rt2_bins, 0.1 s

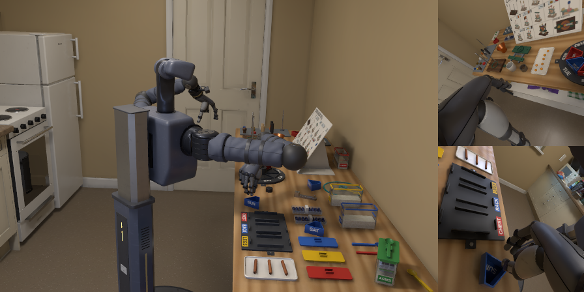R 261 -297 74, -5 0 -100, -98 -20 5, 14, tips 15 32 124, 24 61 125, 7 61 125, -10 40 66, -21 39 60. L 460 199 254, 0 0 -100, -100 0 0, 96, tips 15 12 123, 23 -106 124, 6 -106 125, -10 -40 66, -21 -39 60. Base. Camera -924 -1321 744, 66 69 -29, 72 -69 3

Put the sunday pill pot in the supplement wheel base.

0 128 128 119 126 129 128 218 128 128 128 128 128 128 128 128 128 128 128 128 128 128 128 128 128 128 128 128 128 0 128 128 128 128 128 128 128 128 128 128 128 128 128 128 128 128 128 128
